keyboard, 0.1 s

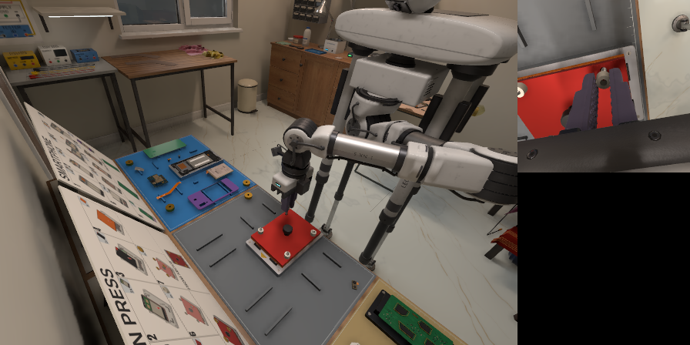R 114 487 487, 1 100 0, 73 -1 68, 14. Base. Camera 556, 4 61 79, 100 -7 0

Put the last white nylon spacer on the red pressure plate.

> f4 s1 x5
